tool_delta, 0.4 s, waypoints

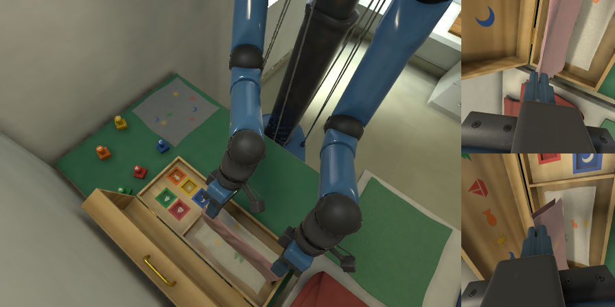R -11 623 155, -30 88 -36, 56 47 68, 3. L 149 622 23, -31 88 -36, 56 48 68, 3. Base. Camera 804, 5 89 46, 100 -6 0

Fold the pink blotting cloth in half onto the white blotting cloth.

R502453548500500500501 L501454547501500500501 B500500500
